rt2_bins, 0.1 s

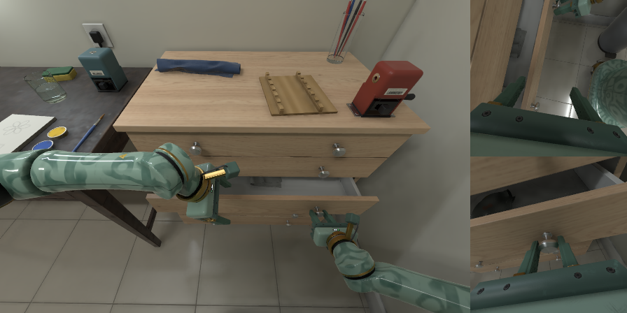R 509 -289 515, 84 -2 -54, -1 -100 1, 34. L 473 25 685, 16 -42 -89, -98 1 -18, 85. Base. Head 0 50. Camera 273 0 1108, 64 0 -77, 0 -100 0

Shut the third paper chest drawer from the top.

0 135 128 128 128 128 128 199 128 128 128 128 128 128 57 128 128 128 128 128
